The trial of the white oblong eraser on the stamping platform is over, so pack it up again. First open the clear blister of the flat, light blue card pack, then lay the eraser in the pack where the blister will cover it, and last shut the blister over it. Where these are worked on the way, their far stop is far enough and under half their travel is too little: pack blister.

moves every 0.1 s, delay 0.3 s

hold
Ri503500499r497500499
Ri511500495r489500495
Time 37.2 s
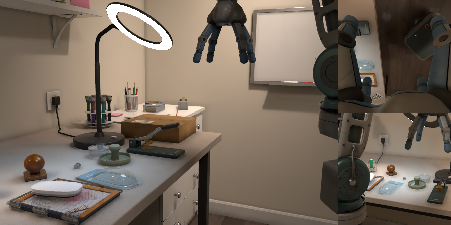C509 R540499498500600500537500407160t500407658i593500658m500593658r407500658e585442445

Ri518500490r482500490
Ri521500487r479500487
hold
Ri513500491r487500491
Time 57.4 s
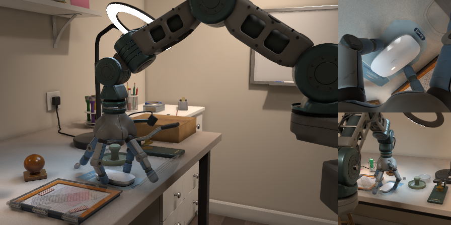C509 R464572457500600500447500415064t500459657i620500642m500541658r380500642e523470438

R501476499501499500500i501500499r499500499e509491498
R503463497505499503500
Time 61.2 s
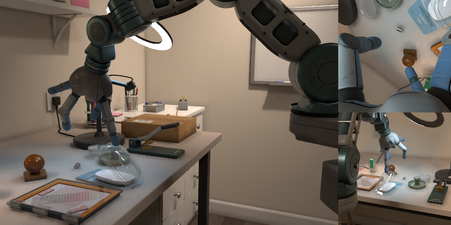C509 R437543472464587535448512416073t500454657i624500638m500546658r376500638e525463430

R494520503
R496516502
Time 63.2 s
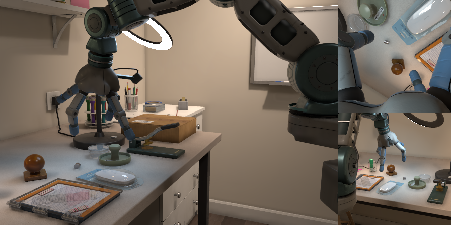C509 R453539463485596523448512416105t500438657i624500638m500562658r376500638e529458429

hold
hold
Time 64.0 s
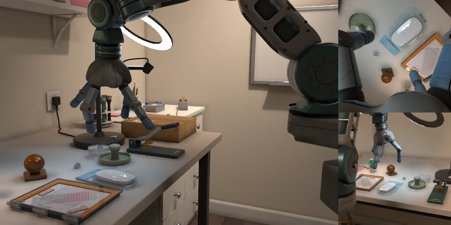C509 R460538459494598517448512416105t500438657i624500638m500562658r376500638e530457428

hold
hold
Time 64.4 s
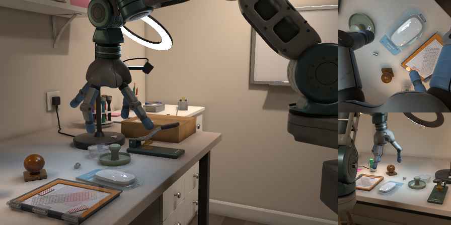C509 R460538459494598517448512416105t500438657i624500638m500562658r376500638e530457428

done
